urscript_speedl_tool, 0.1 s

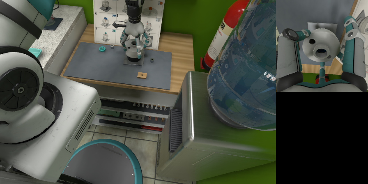R -8 595 710, 0 100 -1, 83 0 56, 99, tips 0 -61 146, 89 -29 145, 32 46 146, -32 46 146, -89 -29 145. Base. Camera 704, 1 83 55, 100 -2 0

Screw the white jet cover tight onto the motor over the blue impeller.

speedl(in_tool([-0.006, 0.001, 0.001, 0.01, 0.02, 1.57]), a=5)
rq_move(120)
set_thumb([0.000, 0.000, 0.000])
set_index([0.000, 0.000, 0.000])
set_middle([-0.010, 0.000, -0.008])
set_ring([0.000, 0.000, 0.000])
set_little([0.000, 0.000, 0.000])
set_base([0.000, 0.000, 0.00])
